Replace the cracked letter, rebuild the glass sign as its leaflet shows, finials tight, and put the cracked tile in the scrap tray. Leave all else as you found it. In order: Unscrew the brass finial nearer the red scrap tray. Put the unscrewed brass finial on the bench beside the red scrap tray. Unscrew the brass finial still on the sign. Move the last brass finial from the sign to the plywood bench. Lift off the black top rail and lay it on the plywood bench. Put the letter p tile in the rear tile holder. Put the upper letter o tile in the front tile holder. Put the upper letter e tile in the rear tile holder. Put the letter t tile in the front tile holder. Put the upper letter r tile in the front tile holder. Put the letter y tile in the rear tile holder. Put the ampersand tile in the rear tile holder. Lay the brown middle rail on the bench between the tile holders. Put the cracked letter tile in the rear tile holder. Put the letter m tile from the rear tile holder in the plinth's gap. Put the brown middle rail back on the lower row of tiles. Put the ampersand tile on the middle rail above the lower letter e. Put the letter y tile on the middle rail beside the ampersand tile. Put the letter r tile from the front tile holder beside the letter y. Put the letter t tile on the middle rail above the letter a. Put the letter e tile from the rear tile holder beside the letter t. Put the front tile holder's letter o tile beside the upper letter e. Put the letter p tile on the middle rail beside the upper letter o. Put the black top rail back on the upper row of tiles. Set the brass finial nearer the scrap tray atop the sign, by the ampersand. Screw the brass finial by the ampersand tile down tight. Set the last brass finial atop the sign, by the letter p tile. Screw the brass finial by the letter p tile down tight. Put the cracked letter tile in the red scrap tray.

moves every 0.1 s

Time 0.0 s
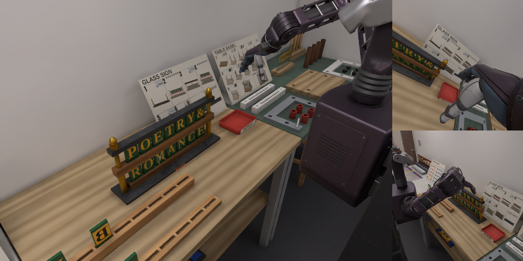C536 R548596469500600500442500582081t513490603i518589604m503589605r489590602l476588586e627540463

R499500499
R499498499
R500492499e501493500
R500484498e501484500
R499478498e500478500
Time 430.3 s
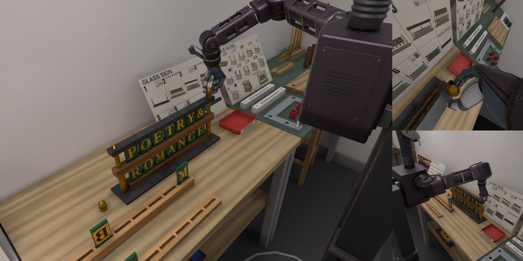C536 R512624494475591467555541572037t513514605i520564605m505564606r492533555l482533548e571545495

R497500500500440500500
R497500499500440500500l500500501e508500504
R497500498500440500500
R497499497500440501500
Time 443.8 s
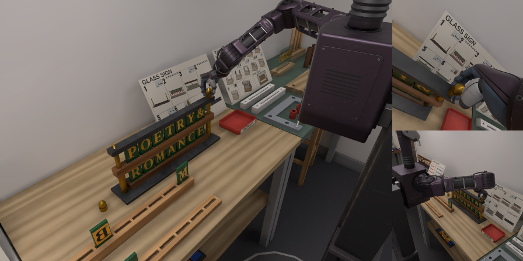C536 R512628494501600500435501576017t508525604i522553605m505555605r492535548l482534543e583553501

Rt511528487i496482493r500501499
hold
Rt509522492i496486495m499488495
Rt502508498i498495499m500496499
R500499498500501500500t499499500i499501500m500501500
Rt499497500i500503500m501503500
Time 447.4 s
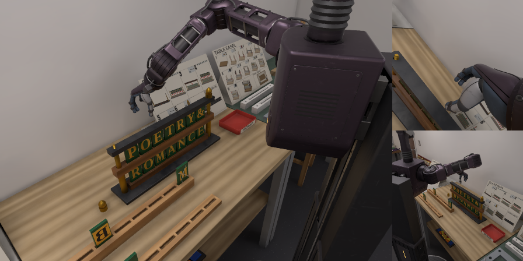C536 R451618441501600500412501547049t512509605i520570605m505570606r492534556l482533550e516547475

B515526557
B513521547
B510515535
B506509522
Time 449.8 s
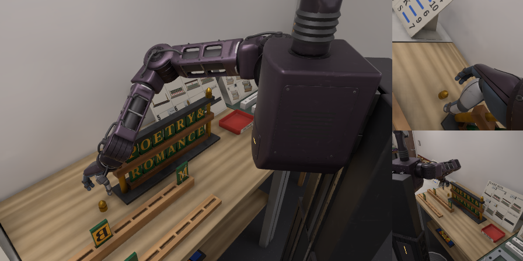C536 R425655392501600500407501536056t513505605i520574605m505573606r492534556l482533550e477573431

R489532507
R492523506
R495516505
R498508502
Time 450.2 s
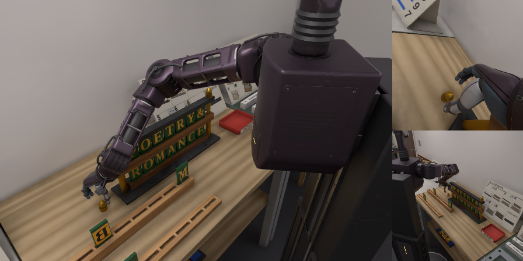C536 R421666394500600500407500536056t513505605i520574605m505573606r492534556l482533550e478581428

hold
hold
R501501503501502500500t500503500i500495500m500495500
R500505507501503500500
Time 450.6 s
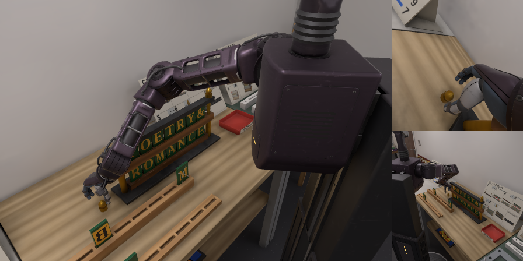C536 R421667395500600500407500538053t513506605i520571605m505571606r492534556l482533550e478582428

R500510505i500495500m500495500
R501515502t499503500i500495500m500495500e501509493
R501517499i500495500m500495500
R501517499t500503500i500495500m500494500
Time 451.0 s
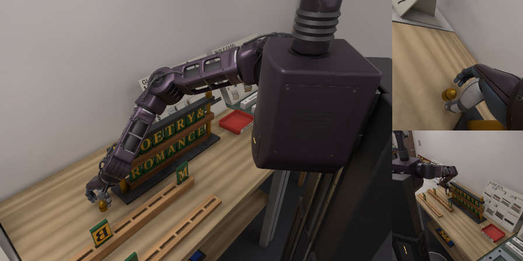C536 R421674397500600500408500539044t512509605i520565605m505565606r492534556l482533550e479586426

R501518498t500503500i500495500m500494500
R501516499t500503500i500495500m500494500e506518494
R501510499t500503500i500495500m500494500e506514498
Rt500504500i500495500m500494500
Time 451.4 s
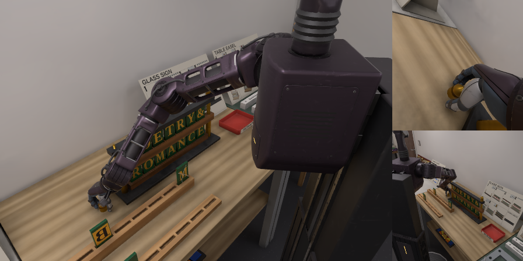C536 R421679397500600500408500539034t513512605i520559605m505557606r492534556l482533550e481592423

R501500499t500505500i500495500m500494500
Rt500506500i500495500m500494500
Rt500506500i500495500m500499500
Rt500507499i500495500m500501499
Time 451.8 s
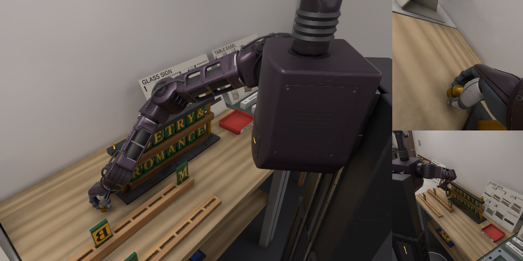C536 R421679397500600500408500539023t513518605i520553605m505553606r492534556l482533550e481592423

Rt500502499i500494500
Rt500503499i499499499m500498499
Rt501510498i499496498m500494499r500500499l500500499
Rt502517496i498493497m500491497r500500497l500500498
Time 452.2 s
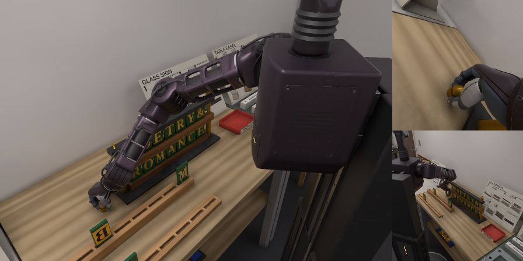C536 R421679397500600500408500539020t512519604i520552605m505552605r492534555l482533550e481592423

Rt502521495i498491497m500491497l501500498
Rt502519495l501500498
Rt501513497i499493498m499494498r500500498l501501498
Rt502512497
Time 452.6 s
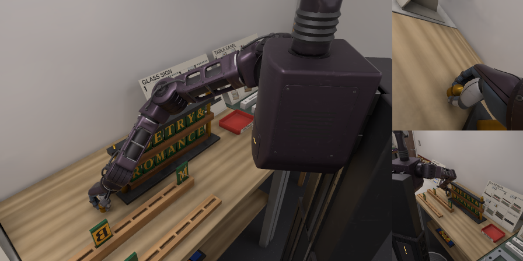C536 R421679397500600500408500539019t513521605i520553605m505552605r492534552l483534547e481592423

hold
Rr500500499
Rt500513497
hold
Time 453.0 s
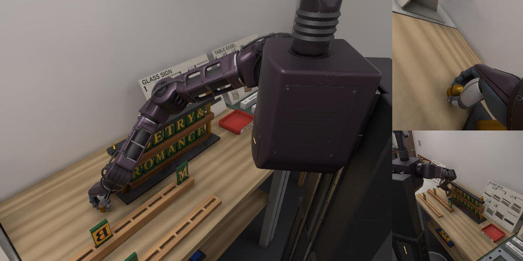C536 R421679397500600500408500539019t513521605i520553605m504552605r492534551l483534546e481592423

Rt499513497m501495498
hold
hold
hold
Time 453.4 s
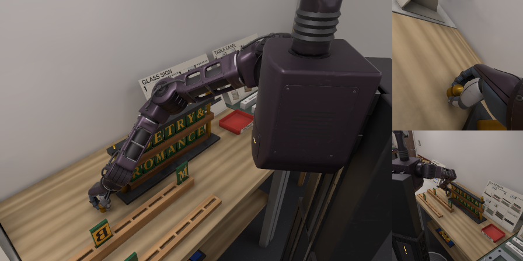C536 R421679397500600500408500539019t512520605i520552605m506552605r492534551l483534546e481592423

hold
R501491499
R500481498500499500500
R496470495500494500500
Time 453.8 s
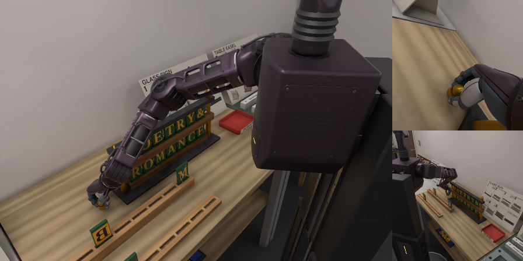C536 R421675396500600500407500538019t512520605i520552605m506552605r492534551l483534546e481590425

R492463490500488500500
R487455484500479500500e491466511
R483449481500472500500e490459509
R483444481500468500500e491455508
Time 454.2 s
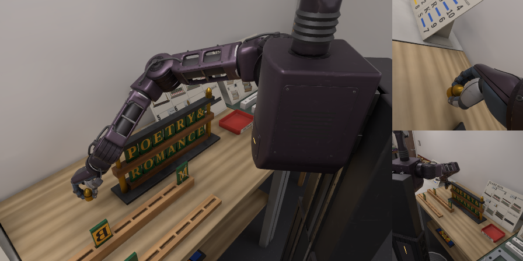C536 R415656390500600500400500507019t512520605i520552605m506552605r492534551l483534546e477577430

R487443485500467500500e496454511
R496442496500465500500
R506445506500465500500
R513455513500466500500e512465527
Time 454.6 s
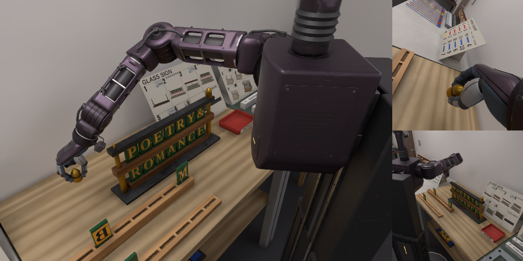C536 R414634390499600501408500460019t512520605i520552605m506552605r492534551l483534546e478558436

R515467515500468500500e514482527
R515475515500469499500e517496528
R517476516500467499500
R519477517499464499500
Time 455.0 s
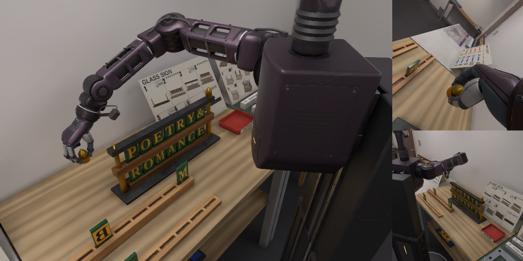C536 R420624397499600502435501424019t512520605i520552605m506552605r492534551l483534546e484555448

R522475521499461500500
R525474524499459500500
R526477525499460499500e508505510
R525484524499464499500e505501506
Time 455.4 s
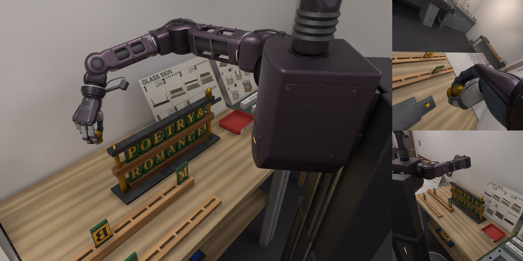C536 R429614407499600500485500401019t512520605i520552605m506552605r492534551l483534546e490560456

R521497520500472499500
R517512516500479499500
R512519510500487499500
R507518504500492499500
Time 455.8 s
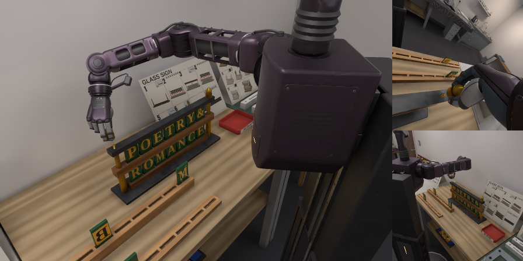C536 R435619413499600499511499401019t512520605i520552605m506552605r492534551l483534546e491563457

R503511501
R501505499501499500500
hold
hold
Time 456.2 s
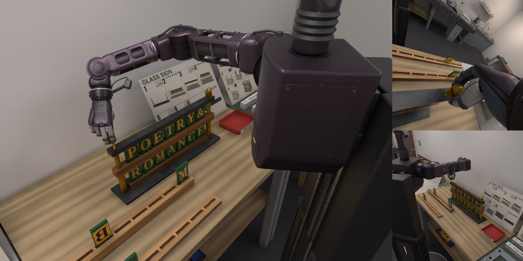C536 R435621413499600500513500401019t512520605i520552605m506552605r492534551l483534546e491564456

R503502499500499500500
R504505499
hold
hold
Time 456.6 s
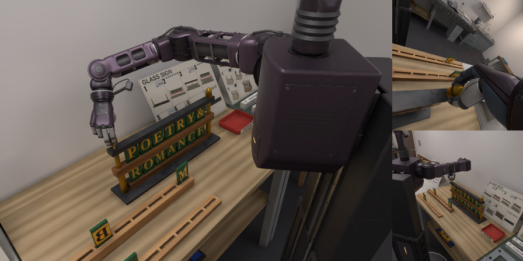C536 R436623413499600499514499401019t512520605i520552605m506552605r492534551l483534546e491565456

hold
R502500498501499500500
R502501498
R501504498
R501506498
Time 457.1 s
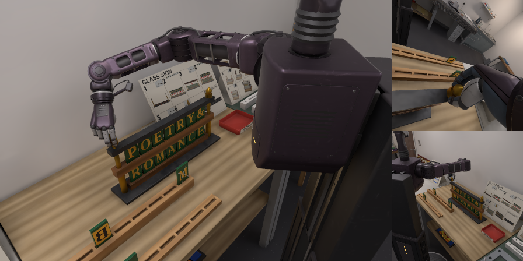C536 R436624413499600500515500401019t512520605i520552605m506552605r492534551l483534546e491566456

R501507498
R501506499
R501504499
hold
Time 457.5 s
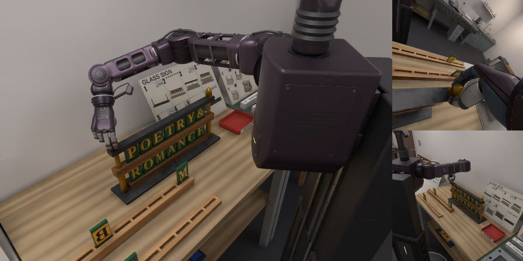C536 R436626413499600500515500401019t511520605i520552605m506552605r492534551l483534546e491567456

hold
R501499499500513499500
R500499499500526499500e515492516
R501499499500533500500
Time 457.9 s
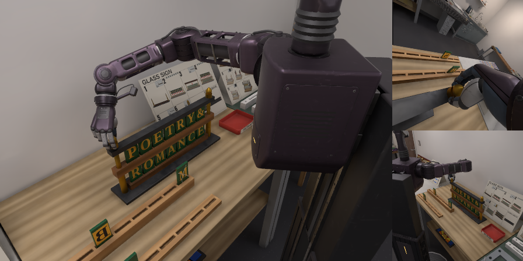C536 R436626413500600500492500400019t511521604i520552605m506552605r492534551l483534546e493566459

R500499500500533500500
R500499500500533500500
R500499500500533500500
R500499500500532500500e508481508
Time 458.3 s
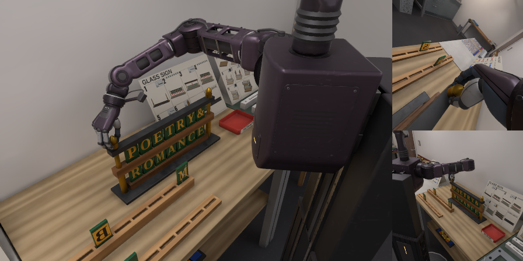C536 R436626413501600500448501414019t510521604i520552605m506553605r492534551l483534546e499562464

R500499500501532500500
R501499500501532500500
R501500500500532500500
R502500500499532500500
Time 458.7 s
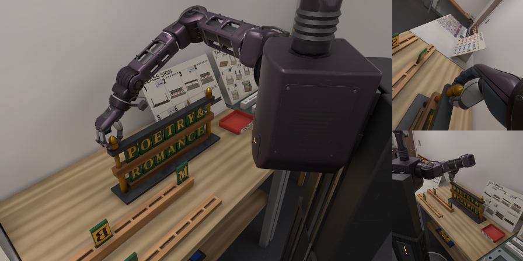C536 R436626413501600500416501445019t510521604i520552605m506553605r492534551l483534546e500553465

R502499500500533500500
R501499501500534500500t505512498
R501499501500534501500t507511498
R501499500501533501500
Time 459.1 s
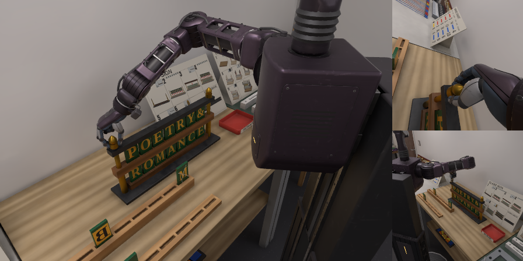C536 R436626413500600500401500488019t513521605i520553606m506553605r492534551l483534546e500557465

R501500500501533500500e487505490
R502500499500533499500t502512497i498491497
R502500499500533500500t499512497m500495498
R502500499500532500500e481496482
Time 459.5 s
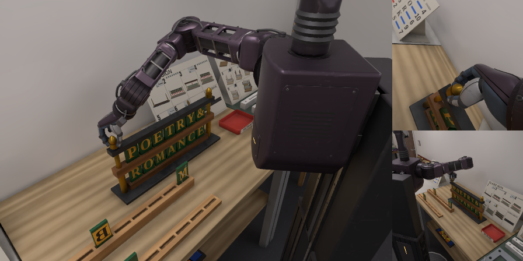C536 R436626414500600499406500533019t514521605i520553605m506552605r492534551l483534546e495560461

R502500499501532499500
R502500499501533499500
R503500499500532500500
R503500499500532500500e476462463
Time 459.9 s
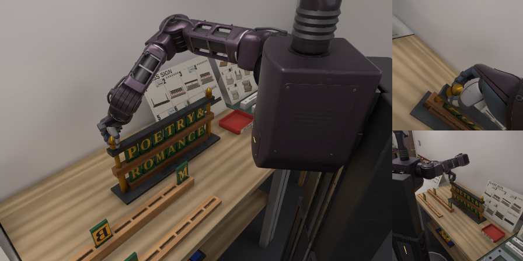C536 R436626414500600499430501571019t513521605i520553605m506552605r492534551l483534546e487556452

R502499499501533500500e477462459
R502499499501533499500e482476463
R502499499500530500500e487485470
R502499499500519500500
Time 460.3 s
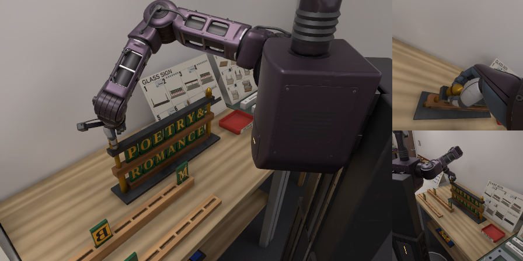C536 R436626414500600499466501594019t513521605i520553605m506552605r492534551l483534546e479545437

R502499499500508500500
hold
hold
R502500499t501506499i499496499m500497499
Rt499500500i500499500m500501500
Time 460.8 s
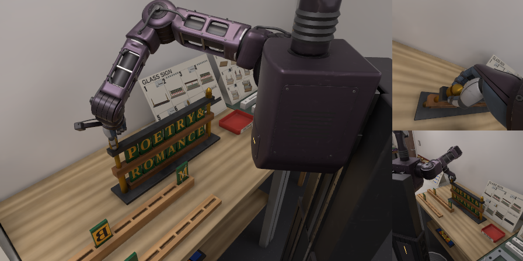C536 R436626414500600499470501595020t513520605i520553605m506552605r492534551l483534546e479544435

Rt500498500i500502500m500502500
Rt500496500i500504500m500504500
Rt500492500i500510500m500511500r500500501l500500501
Rt500494500i500510500r500500502
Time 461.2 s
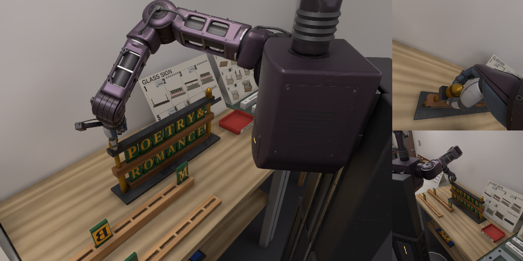C536 R437626414500600499469501595033t513515605i520560606m507560605r492534552l482534547e479544435

Rt500498500i500506500m499507500
Rm499502500r500500502l500500501
Rl500500501
Rr500500502l500500501
R500499498498488499500t500501500l500500501e503490502
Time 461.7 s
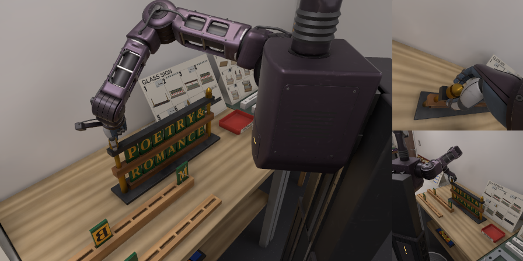C536 R436626414500600499468501595037t513514605i520564606m506564605r492534554l482534548e479544435

R500497497495466497500
R500496497492448494500l500499501e523495540
R501496498492442492500l500499501e530518554
R500496500493441492500l500499501e531523550
